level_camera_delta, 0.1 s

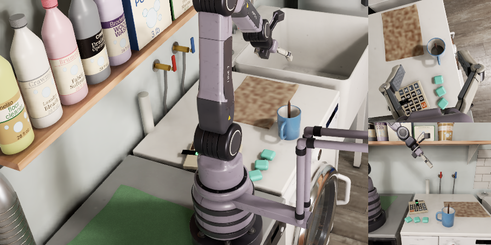R 180 820 1435, 32 75 58, 89 -2 -46, 77. Camera 1182, -6 58 81, 99 11 0

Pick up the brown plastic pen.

R515536503495491495463
